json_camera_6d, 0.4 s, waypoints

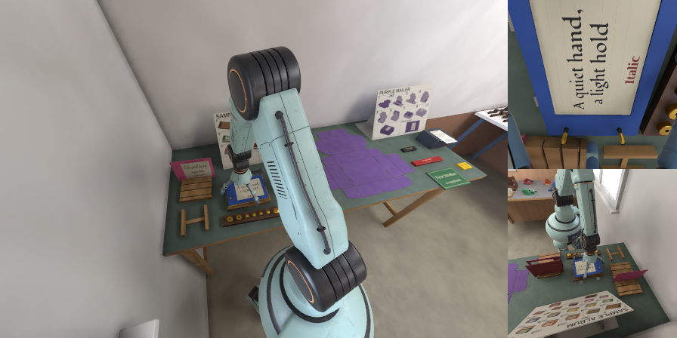R -55 99 818, 0 65 76, -27 73 -63, 142, tips 0 -99 135, 86 50 136, -85 49 136. Base. Head -43 50. Camera 731, 0 -65 -76
{"arm": {"position": [-0.055, 0.099, 0.818], "rotation": [0.963, 0.205, -0.176, -0.270, 0.732, -0.626], "gripper": 0.142, "thumb": [0.000, -0.099, 0.135], "index": [0.086, 0.050, 0.136], "middle": [-0.085, 0.049, 0.136]}, "base": [0.000, 0.000, 0.000], "head": [-0.757, 0.865]}

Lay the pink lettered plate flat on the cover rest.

{"arm": {"position": [-0.054, 0.071, 0.786], "rotation": [0.963, 0.205, -0.175, -0.270, 0.732, -0.625], "gripper": 0.142, "thumb": [0.000, -0.099, 0.135], "index": [0.086, 0.050, 0.136], "middle": [-0.085, 0.048, 0.136]}, "base": [0.000, 0.000, 0.000], "head": [-0.755, 0.865]}
